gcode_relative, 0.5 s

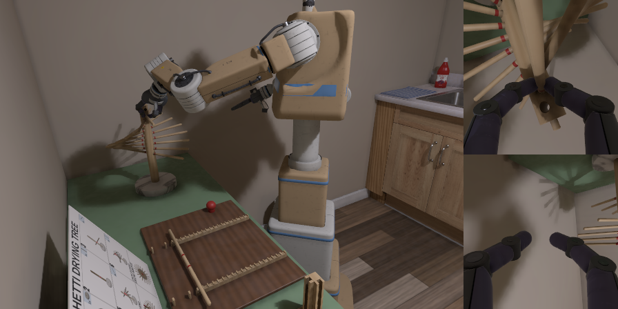R 359 -257 284, 89 11 -44, -7 99 11, 19, tips 0 -18 146, 0 17 147. L 613 102 341, 65 -33 -69, 69 64 34, 4, tips 0 11 146, 0 -10 147. Base. Camera -72 1108 654, 29 -87 -39, -95 -30 -5

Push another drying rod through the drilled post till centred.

T1 G91 G1 X0.0 Y0.0 Z0.0 A0.0 B0.0 C0.0 S19.1
T2 G91 G1 X0.0 Y0.3 Z-0.5 A0.0 B0.0 C0.0 S14.0
T2 M100 (thumb) 0.0 17.7 4.9
T2 M100 (index) 0.0 -23.1 7.5
